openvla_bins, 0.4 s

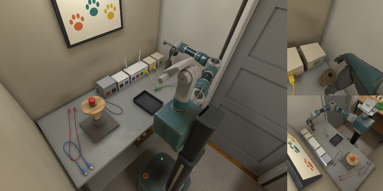R 237 -344 1458, -20 64 74, 27 -69 67, 92, tips 15 -6 125, 23 100 126, 6 100 125, -9 40 66, -21 39 60. Base. Camera 961, 2 -69 -73

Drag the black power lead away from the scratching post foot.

118 113 107 124 127 129 187 128 137 127 128 119 127 128 117 127 128 128 128 128 128 128 128 128 128
